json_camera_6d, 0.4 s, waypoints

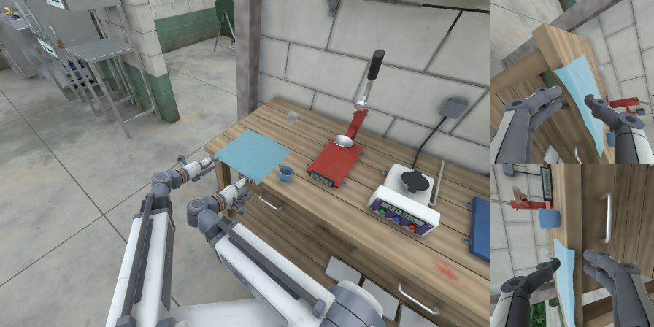R 18 92 802, 68 -25 69, -20 85 50, 34, tips 0 -27 146, 12 25 147, -12 25 147. L -140 -4 881, 60 -31 74, 54 -53 -65, 33, tips 0 27 145, 12 -24 147, -12 -23 146. Camera 654, 0 -69 -72
{"right": {"position": [0.018, 0.092, 0.802], "rotation": [0.708, 0.475, -0.523, -0.200, 0.845, 0.496], "gripper": 0.034, "thumb": [0.000, -0.027, 0.146], "index": [0.012, 0.025, 0.147], "middle": [-0.012, 0.025, 0.147]}, "left": {"position": [-0.140, -0.004, 0.881], "rotation": [-0.596, -0.788, 0.156, 0.536, -0.535, -0.654], "gripper": 0.033, "thumb": [0.000, 0.027, 0.145], "index": [0.012, -0.024, 0.147], "middle": [-0.012, -0.023, 0.146]}}

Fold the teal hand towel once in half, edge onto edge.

{"right": {"position": [0.011, 0.105, 0.820], "rotation": [0.736, 0.485, -0.472, -0.038, 0.726, 0.687], "gripper": 0.034, "thumb": [0.000, -0.026, 0.145], "index": [0.012, 0.025, 0.147], "middle": [-0.012, 0.025, 0.147]}, "left": {"position": [-0.153, 0.006, 0.907], "rotation": [-0.827, -0.467, 0.313, 0.109, -0.679, -0.726], "gripper": 0.034, "thumb": [0.000, 0.027, 0.146], "index": [0.012, -0.025, 0.147], "middle": [-0.012, -0.025, 0.147]}}
